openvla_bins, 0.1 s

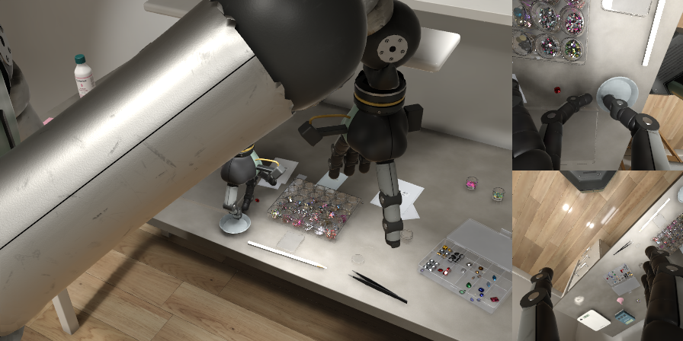R 152 36 801, 4 80 60, -24 -58 78, 126, tips 0 -75 145, 23 74 147, 0 74 147, -23 74 147. L -31 80 1274, 1 82 57, -48 50 -72, 14, tips 0 17 145, 23 -102 129, 0 -15 147, -23 -102 129. Camera 860, -4 -80 -60

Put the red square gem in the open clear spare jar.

128 128 128 128 128 128 255 128 128 128 128 128 128 128 128 128 128 128 128 130 123 129 131 129 126 29 128 128 128 128 128 128 128 128 128 128 128 128
